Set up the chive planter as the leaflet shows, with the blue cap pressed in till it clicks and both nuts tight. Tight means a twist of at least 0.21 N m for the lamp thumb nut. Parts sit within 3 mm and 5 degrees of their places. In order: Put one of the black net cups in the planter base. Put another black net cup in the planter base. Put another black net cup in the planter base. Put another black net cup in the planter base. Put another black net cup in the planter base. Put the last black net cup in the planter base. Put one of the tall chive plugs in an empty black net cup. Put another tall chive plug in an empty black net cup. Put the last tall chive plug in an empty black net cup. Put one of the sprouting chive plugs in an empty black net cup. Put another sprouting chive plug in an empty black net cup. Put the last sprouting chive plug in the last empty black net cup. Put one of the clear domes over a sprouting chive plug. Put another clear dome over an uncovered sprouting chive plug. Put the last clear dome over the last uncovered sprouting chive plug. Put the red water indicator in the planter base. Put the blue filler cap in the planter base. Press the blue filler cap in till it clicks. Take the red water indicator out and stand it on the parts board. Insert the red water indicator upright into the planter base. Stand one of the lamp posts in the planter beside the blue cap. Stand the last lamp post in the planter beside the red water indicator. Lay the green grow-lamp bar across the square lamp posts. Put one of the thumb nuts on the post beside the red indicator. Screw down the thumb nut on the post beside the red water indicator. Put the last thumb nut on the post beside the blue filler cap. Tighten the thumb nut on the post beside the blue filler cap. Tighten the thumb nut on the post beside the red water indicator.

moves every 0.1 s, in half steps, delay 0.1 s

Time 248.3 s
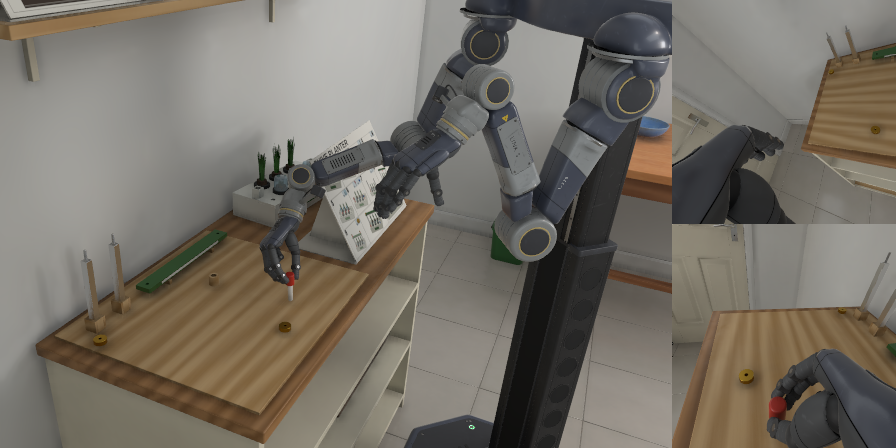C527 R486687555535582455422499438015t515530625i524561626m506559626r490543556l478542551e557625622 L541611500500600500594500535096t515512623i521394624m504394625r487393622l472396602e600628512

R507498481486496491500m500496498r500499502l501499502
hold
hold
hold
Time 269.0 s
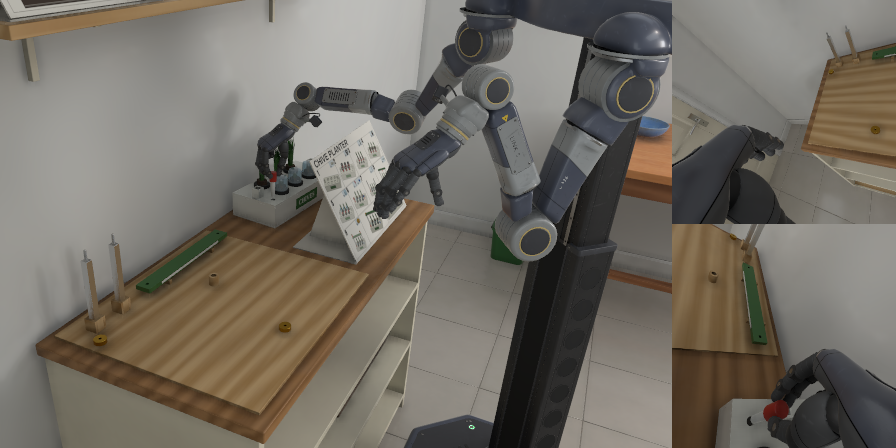C527 R467667667500600500413500450014t515531625i524560626m506561625r490542558l478541552e559614653 L541612500500600500594500535096t515512623i521394624m504394625r487393622l472396602e600628512

R505506498
R505504498
R503502499
R503500499
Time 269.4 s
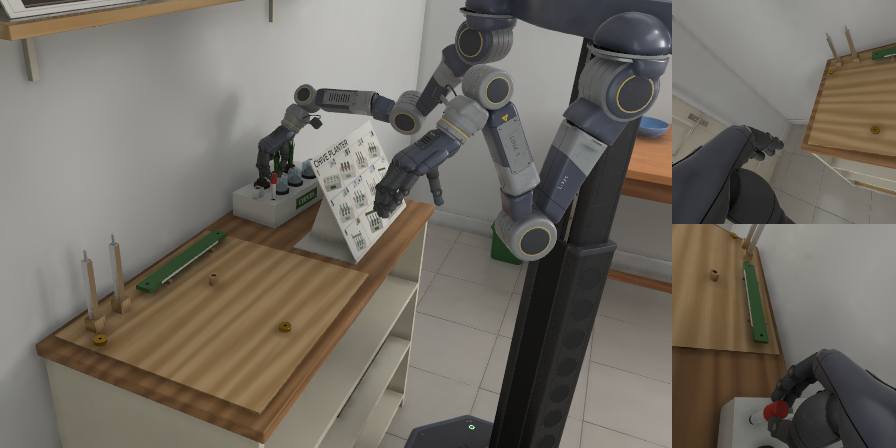C527 R467669667500600500413500450014t515531625i524560626m506561625r490542558l478541552e559614653 L541611500500600500594500535096t515512623i521394624m504394625r487393622l472396602e600628512

hold
Rt502508498i500496499m500496498
hold
hold
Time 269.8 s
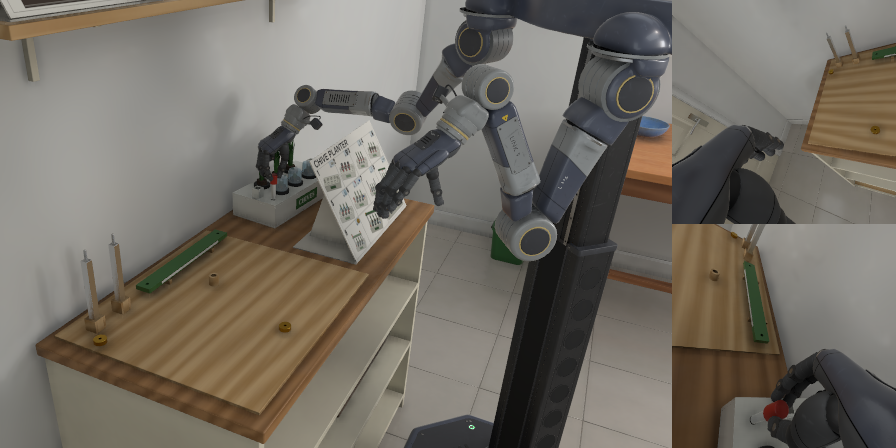C527 R467669667500600500413500450014t515531625i524560626m506561625r490542558l478541552e559614653 L541611500500600500594500535096t515512623i521394624m504394625r487393622l472396602e600628512

Rt501507498i499497499m500497499
R503498497t501506498l500500501
Rr500500501
R505496498l501499501
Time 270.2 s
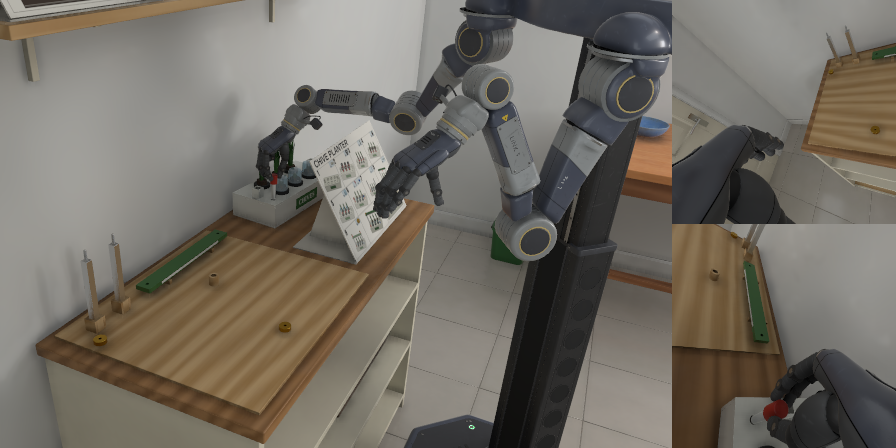C527 R467669667500600500413500450014t516531624i524560626m507561625r490542558l478541553e559615653 L541611500500600500594500535096t515512623i521394624m504394625r487393622l472396602e600628512

Rm499498499
R503498499
hold
R501498498
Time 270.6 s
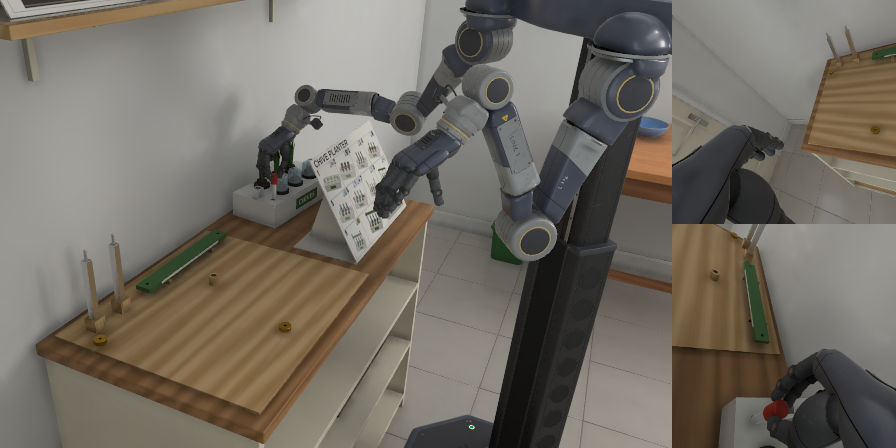C527 R467669667500600500413500450014t516531624i524560626m506561625r490542559l479540553e559615653 L541611500500600500594500535096t515512623i521394624m504394625r487393622l472396602e600628512

R501500498
R500502500
hold
Rt500507499
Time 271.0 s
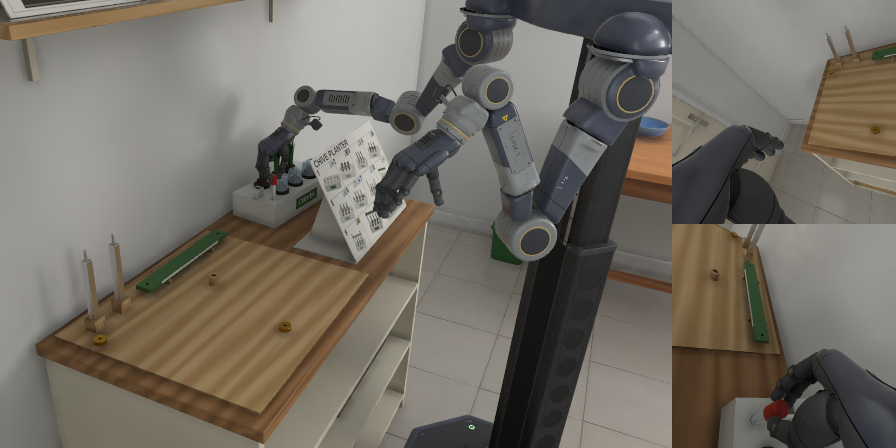C527 R467670667500600500413500450014t516531624i524560626m506561625r490542559l479540553e559614653 L541611500500600500594500535096t515512623i521394624m504394625r487393622l472396602e600628512

R503498497i499496499
Rm500497499
hold
hold
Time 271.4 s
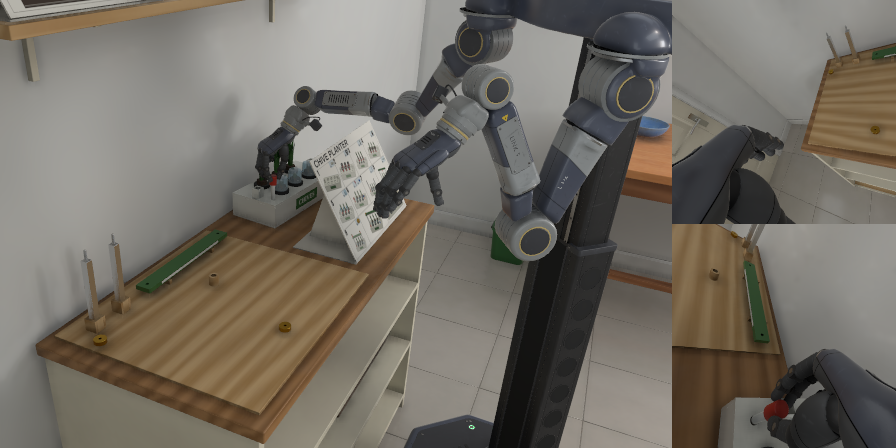C527 R467670666500600500413500450014t515531625i524560626m506561625r490542559l479540553e559614652 L541611500500600500594500535096t515512623i521394624m504394625r487393622l472396602e600628512

hold
R504500499
R504502499
R503504499
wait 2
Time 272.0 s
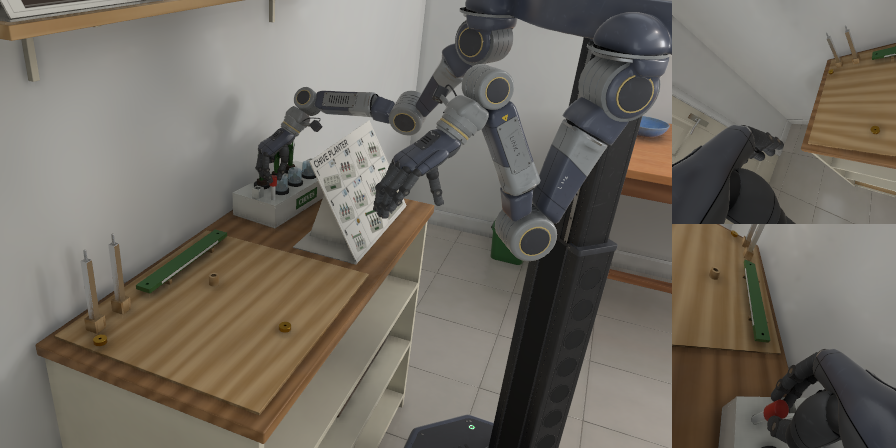C527 R467671667500600500413500450014t515531625i524560626m506561625r490542559l479540553e559614652 L541611500500600500594500535096t515512623i521394624m504394625r487393622l472396602e600628512

hold
R504512499
R504528499
R503534499
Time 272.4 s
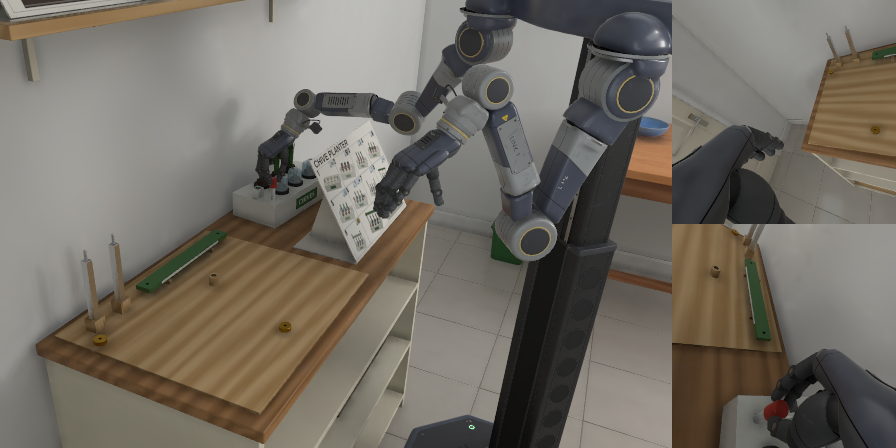C527 R467674667500600500413500450014t515531625i524560626m506561625r490542559l479540553e558615652 L541611500500600500594500535096t515512623i521394624m504394625r487393622l472396602e600628512

R503532499
R502530501500500500500
R503526499
R503512499
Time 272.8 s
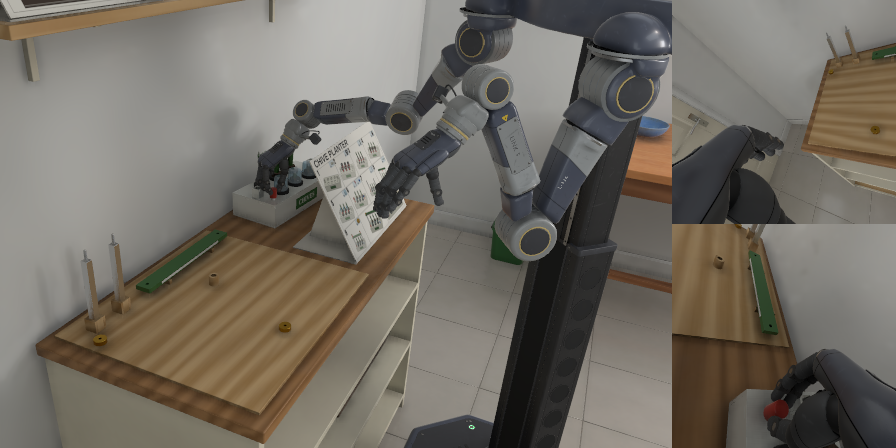C527 R467681667500600500413500450014t515531625i524560626m506561625r490542559l479540553e556614651 L541611500500600500594500535096t515512623i521394624m504394625r487393622l472396602e600628512

hold
R503498499
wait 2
Rt500505498i499497499m500498499
R503496499t500502500i500499500m500499500
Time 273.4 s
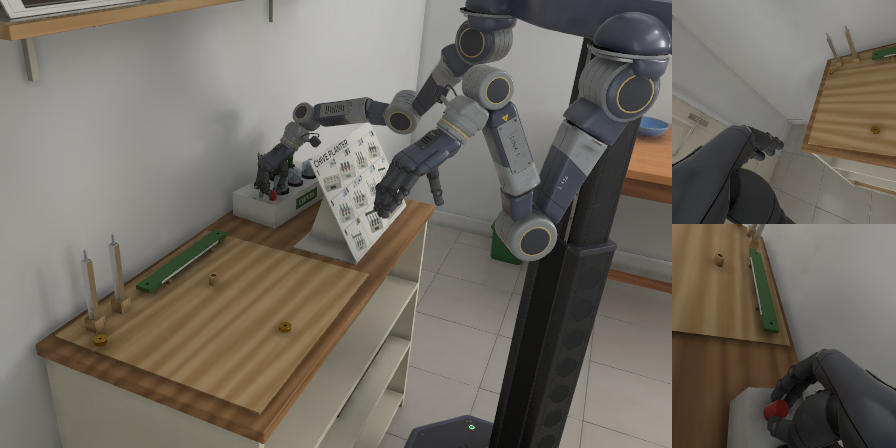C527 R467682667500600500413500450014t515531625i524560626m506561625r490542559l479540553e556614651 L541611500500600500594500535096t515512623i521394624m504394625r487393622l472396602e600628512

R504494499t500499500i500501500m500501500
R504490499t500498500i500502500m500502500
R505480498t500497500i500504500m500504500
R503466497t500496500i500505500m500505500
